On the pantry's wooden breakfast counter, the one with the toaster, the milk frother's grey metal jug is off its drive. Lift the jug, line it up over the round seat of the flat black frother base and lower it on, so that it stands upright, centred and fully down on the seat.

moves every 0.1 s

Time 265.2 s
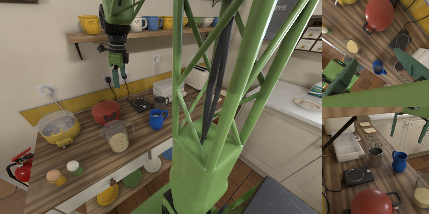C538 R450561387485598510500490600104e518462289

hold
R501501501500501501500
R503503503500503503500
R506506507499507507500
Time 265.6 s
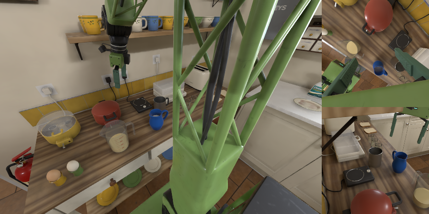C538 R450562388483598510503490599104e518462289

R509510511499511512500
R513514516499516515500
R517517519500520518500
R519519523501523518500
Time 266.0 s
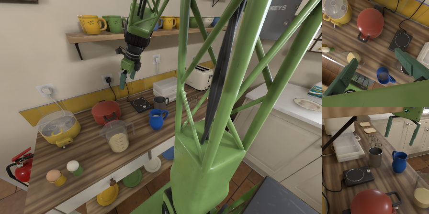C538 R457569396462591517531496595104e520462288

R521519524502525517500
R521520525502527516500
R523521525503528514500
R524521525503528511500
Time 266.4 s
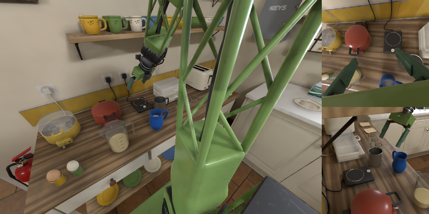C538 R466577407453580537566504575104e521462290

R524521523503527509500
R524521522502526507500
R523520520501525504500
R521519518500524502500
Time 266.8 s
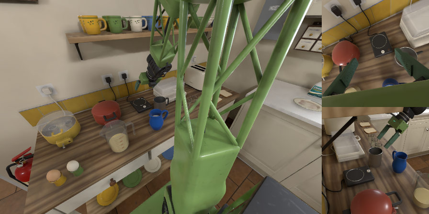C538 R476586416464576554589510545104e520463296

R521520516499523500500
R522521517499524499500
R521520516498523499500
R516516511498518499500
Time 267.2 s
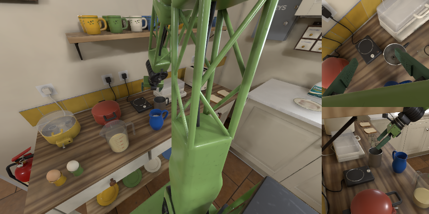C538 R485594422482577561598511516104e518464304

R512511508498514498500
R509510507497512498500
R509510505496512498500
R511511506496513498500
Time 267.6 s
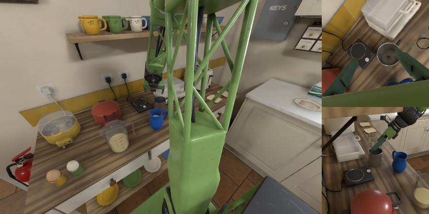C538 R491599425497580559599509493104e515465310

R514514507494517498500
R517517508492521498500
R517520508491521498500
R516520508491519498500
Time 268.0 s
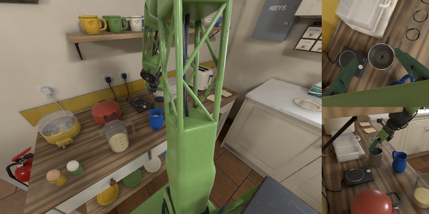C538 R497606428513586550594504467104e511467321

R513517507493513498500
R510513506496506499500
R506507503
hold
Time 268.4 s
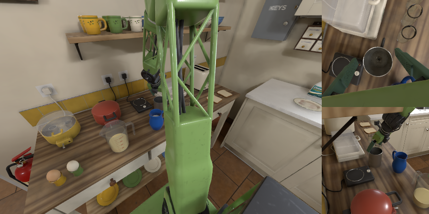C538 R501612431520589541590500456104e510470329

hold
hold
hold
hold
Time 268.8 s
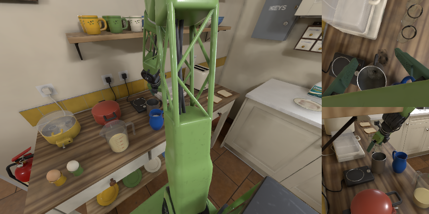C538 R501611431520589541590500456104e510470330

R494500495499504500500
R486500490499508500500
R480500486499512501500
R479501484498514501500
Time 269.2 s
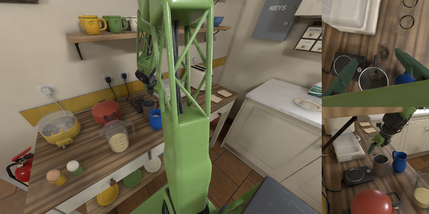C538 R495611426525590537583500444104e507470329

R481501486498512501500
R485501489498508501500
R493500494499504501500
R497500498
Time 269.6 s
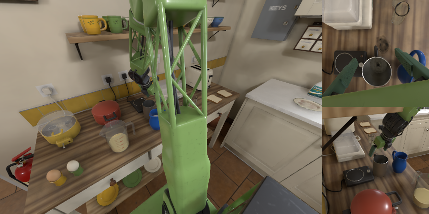C538 R490612422527590533576500436104e503470329

hold
hold
R494500496
R488500492
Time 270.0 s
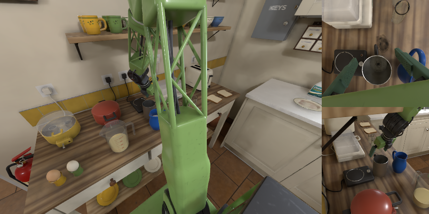C538 R488612421527591533577500436104e503470328

R485500490
R487500492
R493500495
hold
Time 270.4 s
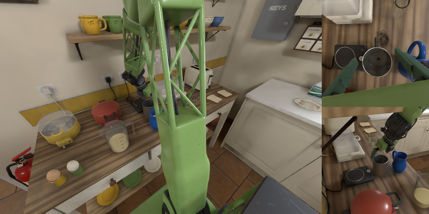C538 R484612418527590533577500436104e501470326

hold
hold
R499508500
R499517500
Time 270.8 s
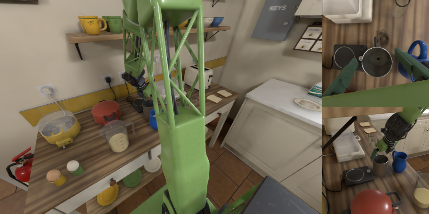C538 R483614418527591533577500436104e501470327

R499523501499500500500
R500525500
R500525500
R500522500
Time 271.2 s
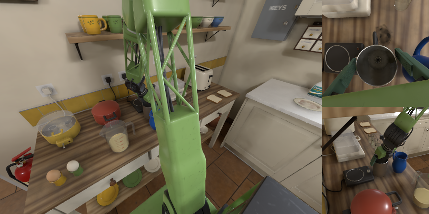C538 R483625418527591532576500436104e497473336

R500517499
R500513500
R500507500
hold
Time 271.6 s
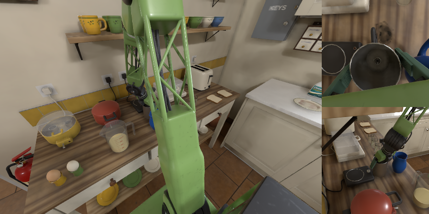C538 R483629418527591532577500436104e494475340

hold
R500500500500500500472
R500500500
hold
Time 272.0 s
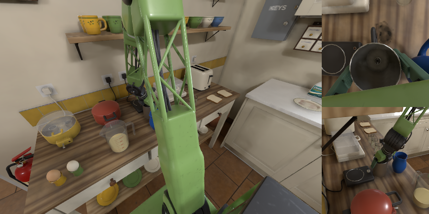C538 R483629418527591532577500436091e494476340

hold
hold
hold
R500499500
R500494500
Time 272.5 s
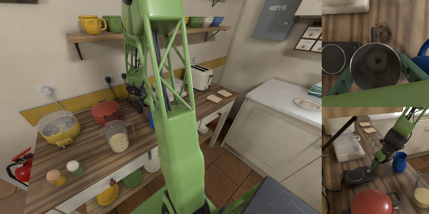C538 R483629418527591532577500436090e494475340

R500488500
R500480499
R500474500
R500471500
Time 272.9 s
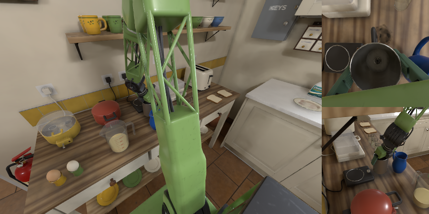C538 R484621418527591532577500436090e497473334

R500473500
R500478500
R500485500
R500493501
